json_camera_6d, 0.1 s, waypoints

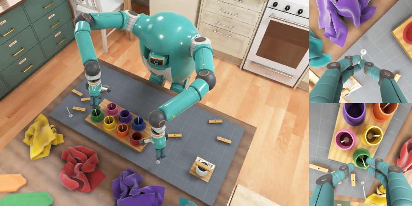R -296 2 1339, -4 68 73, -13 72 -68, 26, tips 0 -22 145, 12 21 147, -12 21 147. L 22 236 1173, 5 74 67, -24 -65 72, 0, tips 0 5 145, 12 -7 147, -12 -4 146. Base. Camera 1207, 1 -61 -79
{"right": {"position": [-0.296, 0.002, 1.339], "rotation": [0.990, 0.126, -0.060, -0.133, 0.718, -0.683], "gripper": 0.026, "thumb": [0.000, -0.022, 0.145], "index": [0.012, 0.021, 0.147], "middle": [-0.012, 0.021, 0.147]}, "left": {"position": [0.022, 0.236, 1.173], "rotation": [-0.970, 0.196, -0.142, -0.237, -0.648, 0.724], "gripper": 0.000, "thumb": [0.000, 0.005, 0.145], "index": [0.012, -0.007, 0.147], "middle": [-0.012, -0.004, 0.146]}, "base": [0.000, 0.000, 0.000]}

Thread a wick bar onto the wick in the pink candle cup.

{"right": {"position": [-0.328, -0.012, 1.378], "rotation": [0.999, 0.053, -0.010, -0.046, 0.749, -0.661], "gripper": 0.027, "thumb": [0.000, -0.023, 0.145], "index": [0.012, 0.022, 0.147], "middle": [-0.012, 0.022, 0.147]}, "left": {"position": [-0.011, 0.200, 1.185], "rotation": [-0.970, 0.194, -0.148, -0.241, -0.658, 0.714], "gripper": 0.001, "thumb": [0.000, 0.001, 0.143], "index": [0.012, -0.003, 0.145], "middle": [-0.012, -0.003, 0.145]}, "base": [-0.001, 0.000, 0.000]}
